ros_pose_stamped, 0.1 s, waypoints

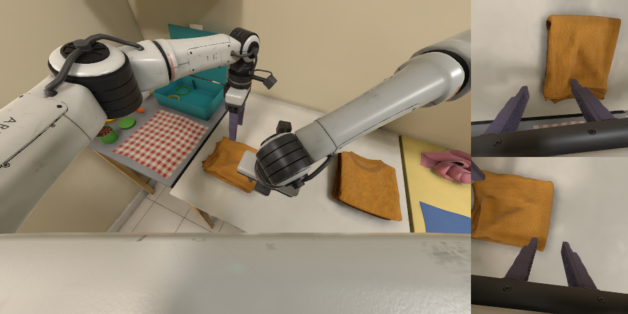R 332 -75 884, 29 -3 -96, -42 -90 -10, 46. L 537 -2 894, -11 6 -99, -95 28 13, 80. Base. Head 0 57. Camera 140 0 1322, 54 0 -84, 0 -100 0
right_pose: {position: {x: 0.3322, y: -0.0750, z: 0.8844}, orientation: {x: -0.964, y: 0.223, z: -0.145, w: 0.019}}
right_gripper: {position: 0.0460}
left_pose: {position: {x: 0.5368, y: -0.0024, z: 0.8936}, orientation: {x: 0.598, y: -0.799, z: -0.059, w: 0.026}}
left_gripper: {position: 0.0796}
base: {forward: 0.0000, left: 0.0000, turn_left: 0.000}
head: {pan: 0.000, tilt: 0.999}

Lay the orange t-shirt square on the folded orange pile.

right_pose: {position: {x: 0.3332, y: -0.0742, z: 0.8843}, orientation: {x: -0.964, y: 0.225, z: -0.137, w: 0.021}}
left_pose: {position: {x: 0.5370, y: -0.0025, z: 0.8926}, orientation: {x: 0.533, y: -0.843, z: -0.063, w: 0.031}}
left_gripper: {position: 0.0766}
head: {pan: 0.001, tilt: 0.996}
